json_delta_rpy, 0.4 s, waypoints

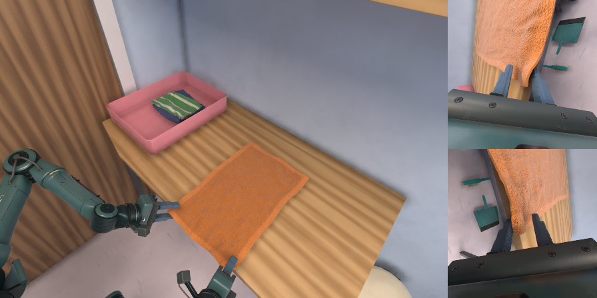R 509 -124 774, 82 27 -50, 52 0 85, 34. L 504 124 773, 82 -25 -52, -54 0 -84, 34. Base. Camera 330 -259 1475, 50 48 -72, 70 -71 2

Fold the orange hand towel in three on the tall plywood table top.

{"right": {"position": {"x": -6.9, "y": -0.3, "z": 4.2}, "rotation": {"roll": -0.3, "pitch": 0.1, "yaw": -0.9}, "grip": 0.17}, "left": {"position": {"x": -6.7, "y": -0.1, "z": 4.5}, "rotation": {"roll": 0.0, "pitch": -0.1, "yaw": 0.0}, "grip": 0.16}, "base": {"forward": -0.1, "left": 0.0, "turn_left": 0.0}}
